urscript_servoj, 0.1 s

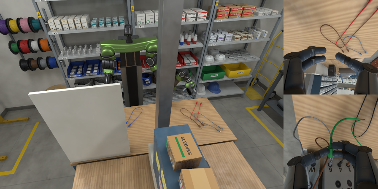R joints 19 38 105 -22 -110 -137, 614 -417 155, 18 15 -97, -32 94 8, 5, tips 0 -12 127, 12 11 129, -12 10 130. L joints 49 17 136 8 -105 -142, 433 499 149, 47 -18 -86, 34 94 0, 21, tips 0 20 130, 12 -19 131, -12 -19 130. Torso joints 538. Base. Camera 1507 -76 1113, -77 9 -63, 14 99 -3
servoj([0.3329, 0.6611, 1.8401, -0.3882, -1.9251, -2.3853]) # right
rq_move(245) # right
set_thumb([0.000, -0.012, 0.127]) # right
set_index([0.012, 0.011, 0.129]) # right
set_middle([-0.012, 0.010, 0.130]) # right
servoj([0.8503, 0.3010, 2.3788, 0.1353, -1.8391, -2.4813]) # left
rq_move(212) # left
set_thumb([0.000, 0.020, 0.130]) # left
set_index([0.012, -0.019, 0.131]) # left
set_middle([-0.012, -0.019, 0.130]) # left
set_torso([0.538])
set_base([0.000, 0.000, 0.0000])

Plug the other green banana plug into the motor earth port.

servoj([0.4307, 0.7625, 1.5850, -0.3541, -1.8971, -2.3065]) # right
rq_move(255) # right
set_thumb([0.000, -0.004, 0.122]) # right
set_index([0.012, 0.004, 0.126]) # right
set_middle([-0.012, 0.003, 0.126]) # right
set_index([0.012, -0.020, 0.131]) # left
set_middle([-0.012, -0.020, 0.130]) # left
set_base([0.000, 0.000, 0.0001])
